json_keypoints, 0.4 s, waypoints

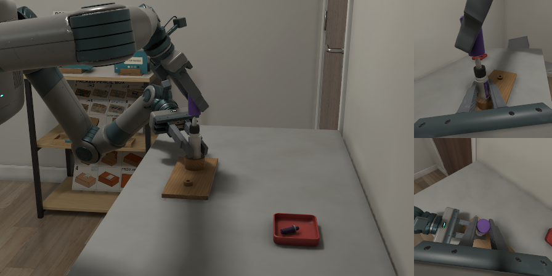R 609 11 964, 50 30 -82, 52 -85 0, 31. L 605 -6 844, 49 -80 -34, -85 -52 0, 30. Base. Camera 678 -1363 1312, -3 95 -31, 100 4 0
{"right": {"points": [549.5, -24.7, 1061.5, 595.6, 33.1, 963.5, 622.4, -10.9, 963.7]}, "left": {"points": [545.8, 90.4, 884.5, 583.1, -19.2, 844.0, 626.1, 7.1, 843.9]}, "base": [0.0, 0.0, 0.000]}

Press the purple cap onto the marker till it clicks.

{"right": {"points": [549.4, -24.3, 1054.9, 598.1, 29.5, 957.1, 619.7, -5.8, 957.1]}, "left": {"points": [545.7, 89.9, 883.2, 596.1, -11.4, 841.9, 613.2, -1.0, 841.9]}, "base": [-0.3, -0.3, 0.001]}
